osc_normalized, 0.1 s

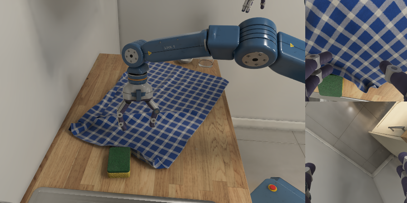R 695 -256 227, -2 7 -100, 5 100 7, 126, tips 0 -75 146, 12 74 147, -12 74 147. L 504 652 68, -17 13 -98, -56 -83 -1, 74, tips 0 46 146, 12 -45 146, -12 -45 147. Camera -14 1048 646, 60 -53 -60, -65 -76 2

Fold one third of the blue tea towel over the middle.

[0.000, 0.000, 0.000, 0.000, 0.000, 0.000, -1.00, 0.000, 0.000, 0.000, 0.000, 0.000, 0.000, 0.000, 0.000, 0.000, 0.004, -0.004, -0.003, 0.000, 0.000, 0.000, -0.19, 0.000, 0.000, 0.000, 0.000, 0.000, 0.000, 0.000, 0.000, 0.000]
